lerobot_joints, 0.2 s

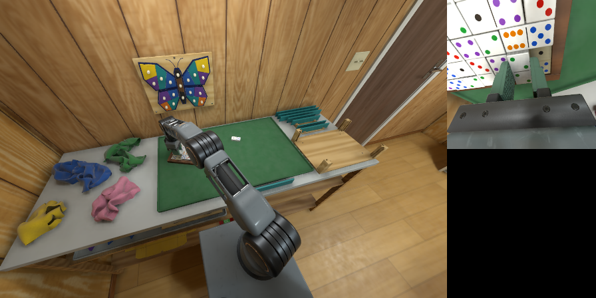R joints -23 63 51 0 66 136, 628 239 47, 0 0 -100, -92 39 0, 27. Torso joints 484. Base. Camera 16 145 689, 64 -19 -75, -28 -96 0
{"j1.pos": -22.8, "j2.pos": 62.8, "j3.pos": 51.2, "j4.pos": -0.1, "j5.pos": 66.1, "j6.pos": 135.9, "grip.pos": 28, "t1.pos": 483.5, "forward.pos": 0.0, "left.pos": 0.0, "turn_left.pos": 0.0}

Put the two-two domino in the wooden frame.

{"j1.pos": -22.9, "j2.pos": 62.9, "j3.pos": 51.1, "j4.pos": -0.1, "j5.pos": 66.1, "j6.pos": 136.0, "grip.pos": 40, "t1.pos": 483.5, "forward.pos": 0.1, "left.pos": 0.0, "turn_left.pos": 0.0}
